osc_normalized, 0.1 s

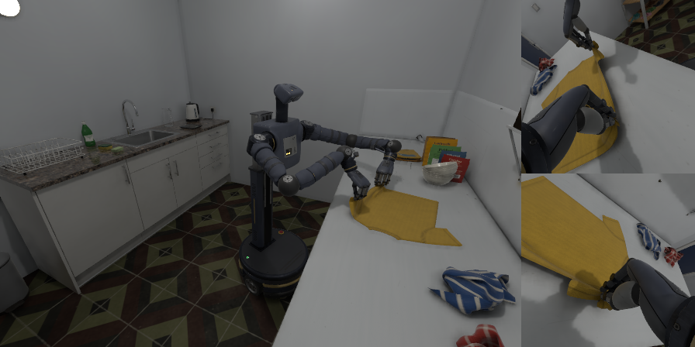R 566 -54 960, -6 0 -100, 100 -2 -6, 0, tips 14 38 124, 22 48 125, 3 48 125, -13 47 121, -28 49 109. L 564 228 927, -7 -1 -100, -10 99 0, 0, tips 13 -41 124, 22 -50 126, 4 -52 125, -12 -47 122, -28 -49 109. Base. Camera 901 -1080 1525, -63 66 -41, 73 68 -1

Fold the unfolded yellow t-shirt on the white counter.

[0.054, 0.004, 0.029, -0.001, 0.019, 0.024, 1.00, 0.000, 0.000, 0.000, 0.000, 0.000, 0.000, 0.000, 0.000, 0.000, 0.000, 0.000, 0.000, 0.000, 0.000, 0.000, 0.033, -0.002, 0.018, -0.003, 0.014, -0.001, 1.00, 0.000, 0.000, 0.000, 0.000, 0.000, 0.000, 0.000, 0.000, 0.000, 0.000, 0.000, 0.000, 0.000, 0.000, 0.000, 0.000, 0.000, 0.000]
